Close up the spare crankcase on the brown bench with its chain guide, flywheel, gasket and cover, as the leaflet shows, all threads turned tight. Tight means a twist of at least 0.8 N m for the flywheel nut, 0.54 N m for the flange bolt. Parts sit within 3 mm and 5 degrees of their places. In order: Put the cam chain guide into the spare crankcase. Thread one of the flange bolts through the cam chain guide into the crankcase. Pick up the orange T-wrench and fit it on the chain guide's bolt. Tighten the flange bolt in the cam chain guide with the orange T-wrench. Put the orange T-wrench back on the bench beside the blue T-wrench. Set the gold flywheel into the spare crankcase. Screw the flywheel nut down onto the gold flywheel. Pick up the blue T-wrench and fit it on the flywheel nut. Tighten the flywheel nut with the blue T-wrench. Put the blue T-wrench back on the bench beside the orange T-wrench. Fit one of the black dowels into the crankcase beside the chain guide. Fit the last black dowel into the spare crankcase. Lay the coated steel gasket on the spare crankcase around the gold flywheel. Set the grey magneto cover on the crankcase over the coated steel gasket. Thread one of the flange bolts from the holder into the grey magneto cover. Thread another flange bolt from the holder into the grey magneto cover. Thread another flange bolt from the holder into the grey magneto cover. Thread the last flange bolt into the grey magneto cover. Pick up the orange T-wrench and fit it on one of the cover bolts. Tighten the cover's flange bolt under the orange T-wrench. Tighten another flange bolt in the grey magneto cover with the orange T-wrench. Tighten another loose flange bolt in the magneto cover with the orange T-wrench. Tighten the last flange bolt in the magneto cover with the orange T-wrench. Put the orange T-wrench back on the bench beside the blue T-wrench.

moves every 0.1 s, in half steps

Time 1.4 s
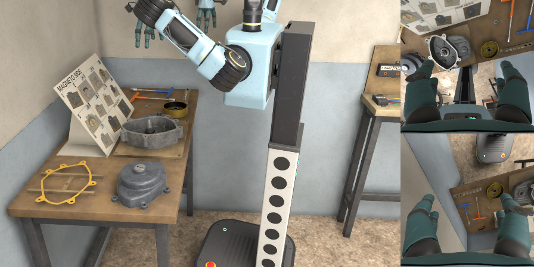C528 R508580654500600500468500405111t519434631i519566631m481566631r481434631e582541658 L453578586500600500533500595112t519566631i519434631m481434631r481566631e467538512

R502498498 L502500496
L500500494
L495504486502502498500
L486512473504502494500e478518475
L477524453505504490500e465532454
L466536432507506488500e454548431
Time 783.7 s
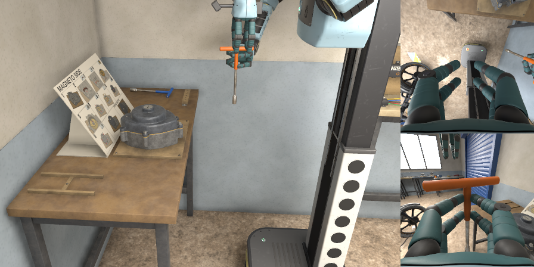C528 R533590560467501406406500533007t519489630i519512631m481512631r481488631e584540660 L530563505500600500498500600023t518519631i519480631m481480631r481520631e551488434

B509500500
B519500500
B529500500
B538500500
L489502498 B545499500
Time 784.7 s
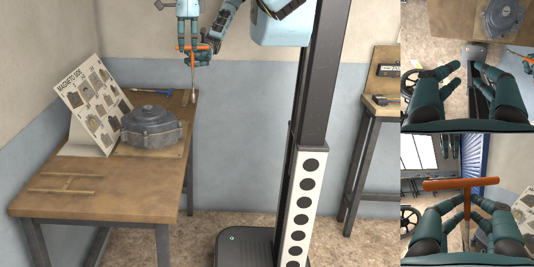C528 R491590563466501406406500534007t519489630i519512631m481512631r481488631e545540663 L488563508500600500498500600023t518519631i519480631m481480631r481520631e512488436

B540500500
B532500500
B523499499
B513499500
hold
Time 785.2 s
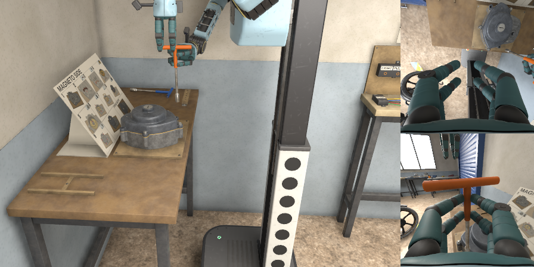C528 R478590564466501406406500534007t519489630i519512631m481512631r481488631e531540665 L475563509500600500498500600023t518519631i519480631m481480631r481520631e497488438

hold
hold
L502500498
hold
hold
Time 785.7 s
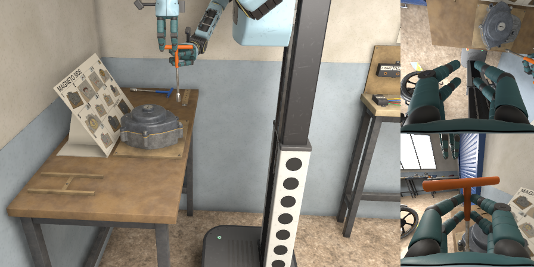C528 R479590564466501406406500534007t519489630i519512631m481512631r481488631e530540664 L476563509500600500498500600023t518519631i519480631m481480631r481520631e497488438

hold
hold
hold
hold
hold
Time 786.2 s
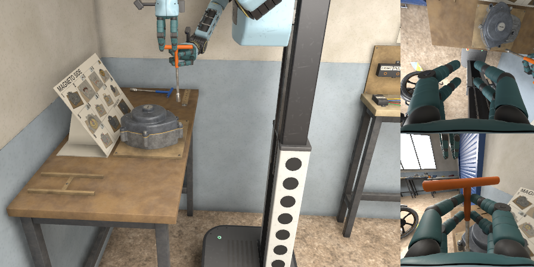C528 R479590564466500406406500534007t519489630i519512631m481512631r481488631e530540664 L476563509500600500498500600023t518519631i519480631m481480631r481520631e497488438

hold
R484494512500504500500
R470492523500506500500
R464502531500508500500
R467516528500508500500
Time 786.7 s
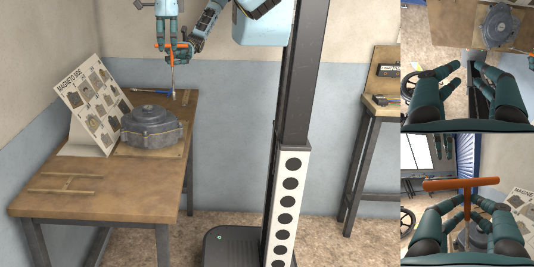C528 R474589568463501407407500537007t519489630i519512631m481512631r481488631e530539665 L476563509500600500498500600023t518519631i519480631m481480631r481520631e497488438

R478526519500506500500
R488528509
R497522503
hold
hold
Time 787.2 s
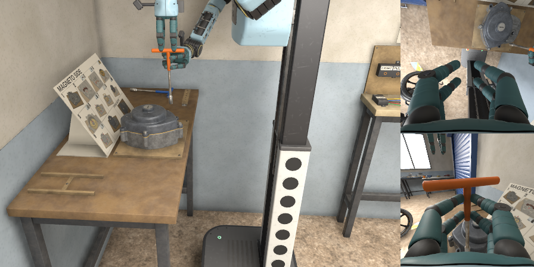C528 R472594570462501408408500538007t519489630i519512631m481512631r481488631e528542664 L476563509500600500498500600023t518519631i519480631m481480631r481520631e497488438

hold
hold
hold
R493510497
R487520497498500502500
R485526497
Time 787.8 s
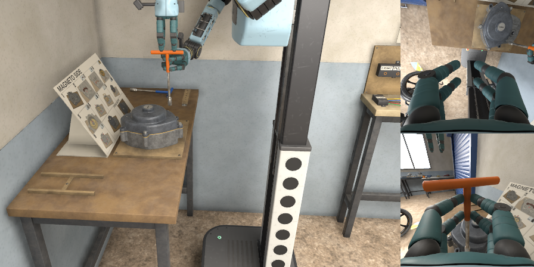C528 R470596569462500408408500538007t519489630i519512631m481512631r481488631e527543663 L476563509500600500498500600023t518519631i519480631m481480631r481520631e497488438

R487526499497498505500
R494522499498500502500
R500520498
R502514498
R502510498
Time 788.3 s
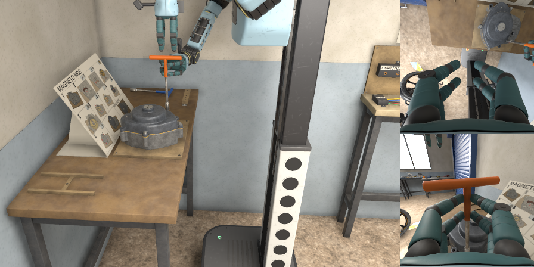C528 R469601569462498408408499538007t519489630i519512631m481512631r481488631e524547661 L476563509500600500498500600023t518519631i519480631m481480631r481520631e497488438

R502504500
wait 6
R504498499
hold
hold
R503498497
hold
R502500498
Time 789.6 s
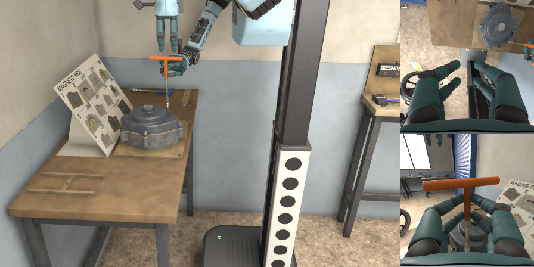C528 R469602569462499408408499538007t519489630i519512631m481512631r481488631e524547661 L476563509500600500498500600023t518519631i519480631m481480631r481520631e497488438

R502502498
hold
R502502500
R502502500
R502504500
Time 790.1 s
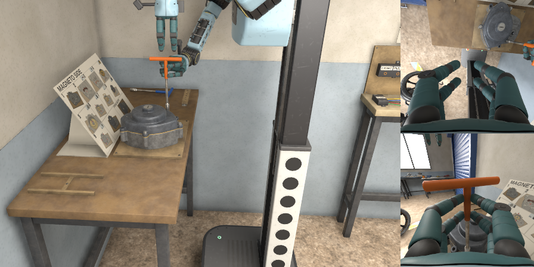C528 R469602569462499408408499538007t519489630i519512631m481512631r481488631e523547661 L476563509500600500498500600023t518519631i519480631m481480631r481520631e497488438

hold
hold
hold
R502500498 L499506525
R503502497 L496512554
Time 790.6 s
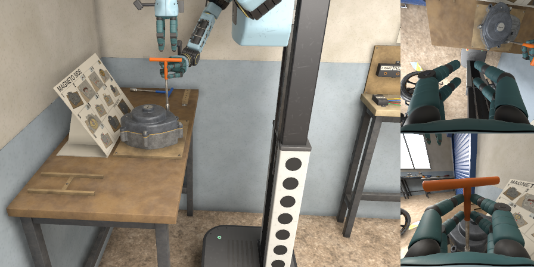C528 R469603569462499408408499538007t519489630i519512631m481512631r481488631e523548660 L476563511500600500498500600023t518519631i519480631m481480631r481520631e496488439

R502504500 L490520586500502500500
R502506502 L487526609
L485530628e435488633
L484534641502502502500e440500644
L485536647502504502500e449512648
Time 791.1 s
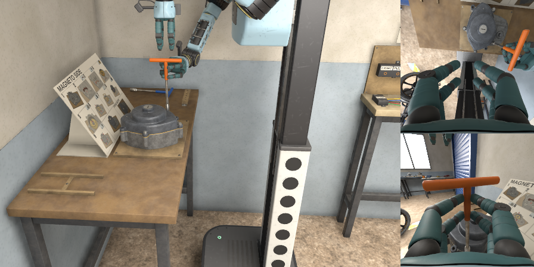C528 R469603569462498408408499538007t519489630i519512631m481512631r481488631e523548660 L472569535500600499499501600023t518519631i519480631m481480631r481520631e483484463

L485538645e458526642
L486538632e469534628
L487536618504502501500e479538611
L489534597e488538593
L491532580504502501500
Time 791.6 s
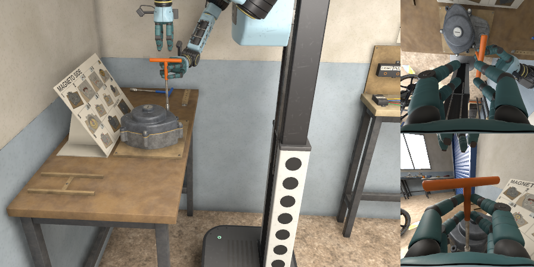C528 R469603569462498408408499538007t519489630i519512631m481512631r481488631e523548660 L469577561500600499501501600023t518519631i519480631m481480631r481520631e477491490

L494530557
L496528538
L498520519
L500512508
hold
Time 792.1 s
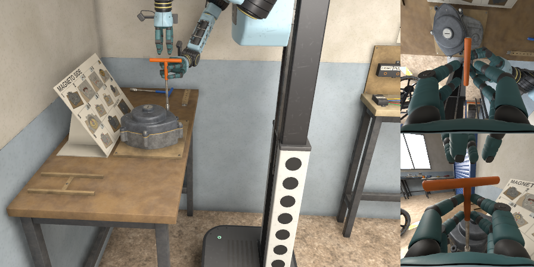C528 R469603569462498408408499538007t519489630i519512631m481512631r481488631e523548660 L468582568500600500502500600023t518519631i519480631m481480631r481520631e476496498

hold
hold
L499522496500504500500
L497544497500506500500
L497552497500506500500
L500544498
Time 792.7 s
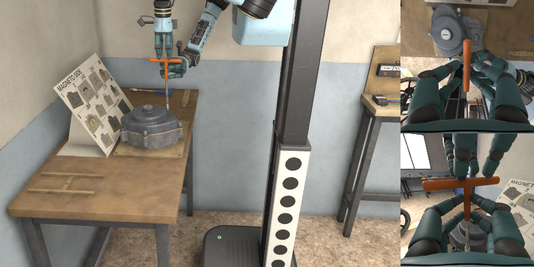C528 R469603569462498408408499538007t519489630i519512631m481512631r481488631e523548660 L467588568500600500504500600023t518519631i519480631m481480631r481520631e475499500

L502526498
hold
hold
Lt500496500i500504500m500505500r500494500
hold
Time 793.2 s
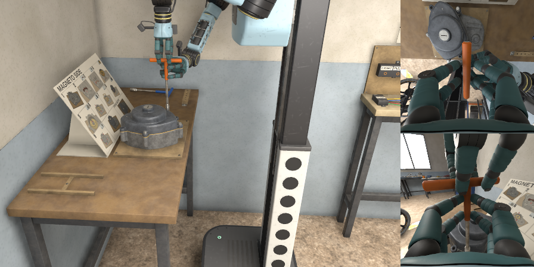C528 R469603569462498408408499538007t519489630i519512631m481512631r481488631e523548660 L467591568500600500505500600022t518519631i519481631m481481631r481519631e474501500

Lt500496500i500504500r500494500
Lt500496500i500504500m500505500r500494500
Lt500496500i500504500m500505500r500494500
Lt500496500i500504500m500499500r500499499
Lt501500500i500501500m500502499r500497499
Lt500495498i500510496m500512496r500488495
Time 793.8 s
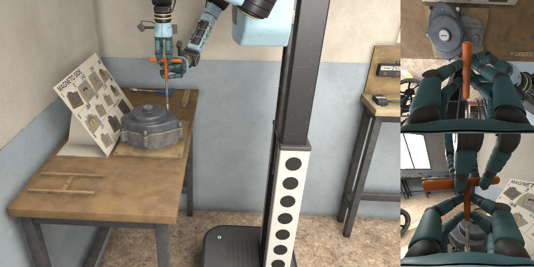C528 R469603569462498408408499538007t519489630i519512631m481512631r481488631e523548660 L467591568500600500505500600011t519513631i519486631m481486631r481512631e474501500

Lt500489494i500519491m500521490r500479490
Lt500485493i500524488m500525488r500475487
hold
Lt500487494i500522489
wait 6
Rt500507497i500488495m500489495r500511495 L503496495
Rt500499500i500499500m500499500r500499500
Rt500498500i500502500m500502500r500498500
Rt500496500i500504500m500504500r500496500
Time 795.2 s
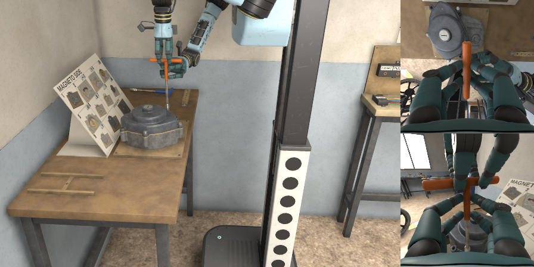C528 R469604569462498408408499538011t519486631i519514631m481513631r481486631e523548660 L467591568500600500505500600009t518512630i519487631m481487631r481511631e474501500

Rt500495500i500506500m500507500r500494500
Rt500494500i500506500
Rt500497500i500504500
hold
hold
hold
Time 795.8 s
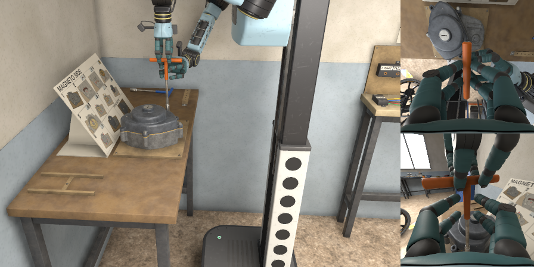C528 R469604569462499408408499538022t519481631i519519631m481520631r481480631e523548660 L467591568500600500505500600009t518512630i519487631m481487631r481511631e474501500

R501500494t500500501 L502498498500520500500
R497502488 L502498498500554500500
R495504479 L503498497500584500500
R491506469 L503500497500602500500
R493506467t500506500i500495500m500495500r500505500 L503500497500608500500e492516493
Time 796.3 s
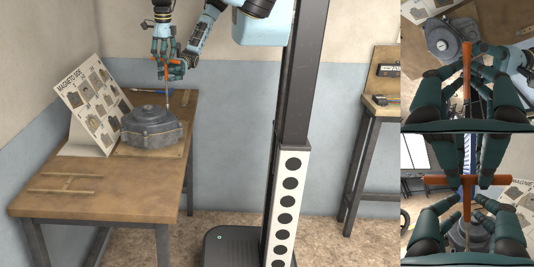C528 R467605566462498408408499538022t519481631i519519631m481520631r481480631e521550659 L467591568500600500550500587009t518512630i519487631m481487631r481511631e473503499

L503498497500608500500
R500502490t500506500i500495500m500495500r500505500 L503498497500608500500
Rt500506500i500495500m500495500r500505500 L503498497500608500500
R502500500t500506500i500495500m500495500r500505500 L503498497500610500500
Rt500506500i500495500m500495500r500505500 L501500496500610500500
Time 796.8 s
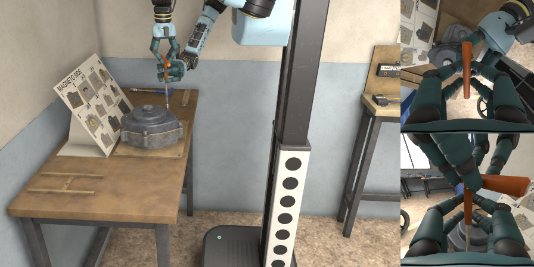C528 R467605564462498408408499538006t519490632i519513631m481513631r481487631e520551658 L468591568500600500595500532009t518512630i519487631m481487631r481511631e471507497

R502498500t500506500i500495500m500495500r500505500 L501500496500610500500
R504498501i500495500m500495500r500505500 L502498498500608500500
Ri500495500m500495500r500505500 L503498497500608500500
Rt500502499i500498499m500498499r500501499 L502498498500608500500e498510498
R504500499t500506497i500492496m500493496r500506497 L502498498500610500500
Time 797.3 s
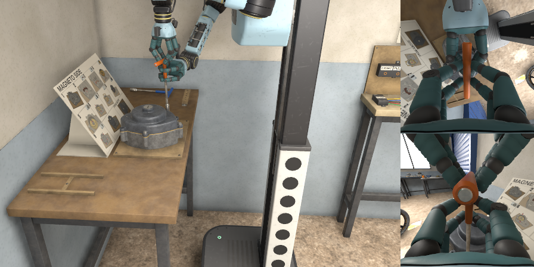C528 R467605565462499408408499538000t519495632i519509632m481508632r481493631e520551658 L468591568500600500589500454008t518512630i519487630m481487631r481511631e470511496

R504500499t500511494i500484491m500485492r500514492 L502498498500610500500
Rt500511494i500483491m500484492r500515492 L502498498500610500500
Rt500514492i500477487m500479488r500519489 L502498498500608500500
Rt500514492i500477487m500478487r500519489 L501498496500590500500
L499498496500556502500
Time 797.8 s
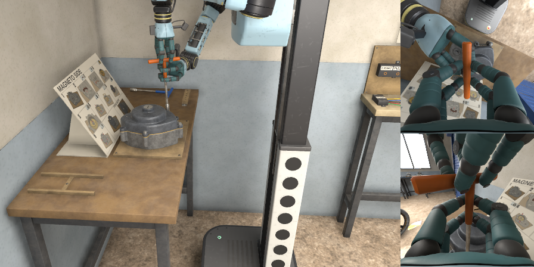C528 R467605565462499408408499538000t519499630i519508631m481506630r481497629e520551658 L468591568501600500526499403008t518511630i519487630m481487631r481511631e469514495

Lt500494498i500512495m500512495r500487495
Lt500501500i500501500m500501500r500501500
Lt500502500i500498500m500498500r500502500
Lt500504500i500496500m500496500r500504500
Lt500510500i500490500m500489500r500512499
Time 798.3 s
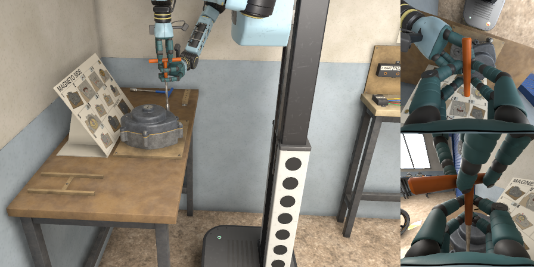C528 R467605565462499408408499538000t519498630i519508631m481506630r481496629e520551658 L467591568500600500520500402016t519515630i519484631m481484631r481515632e469514495

Lt500515501i500485500m500485500r500516499
Lt500511501i500489500m500489500r500512499
Li500494500r500506500
hold
Lt500501500
L503498497
L503496497
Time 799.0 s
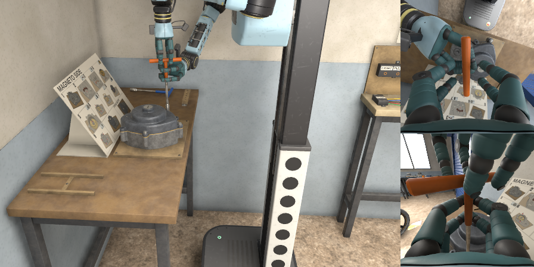C528 R467605565462499408408499538000t519498630i519508631m481506630r481496629e520551658 L467591568500600500520500402040t519528631i519472631m481472631r481529631e469514495

L503484497
L503464497
L502458498500474500500
L502468498500430500500e506472501
L502484498500390500500
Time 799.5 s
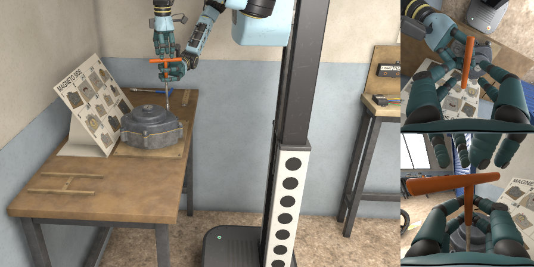C528 R467605565462499408408499538000t519498630i519508631m481506630r481496629e520551658 L467585568500600500542500409041t519528631i519472631m481472631r481529631e470511494

L502494498500368500500
L503498497500360500500
L502498498500358500500
L503498497500358500500e508478508
L502498498500358500500
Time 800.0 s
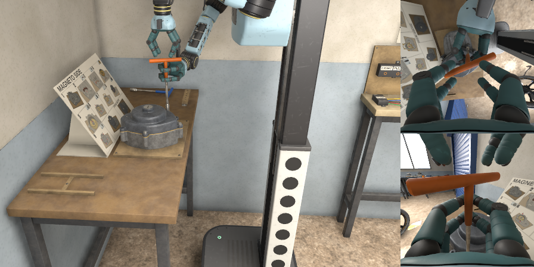C528 R467605565462499408408499538000t519498630i519508631m481506630r481496629e520551658 L467585568500600500599500488041t519528631i519472631m481472631r481529631e471506495

L503498497500358500500
L503500497500358500500
L503500497500358502500e513472512
L502500498500358502500
L502498498500356502500
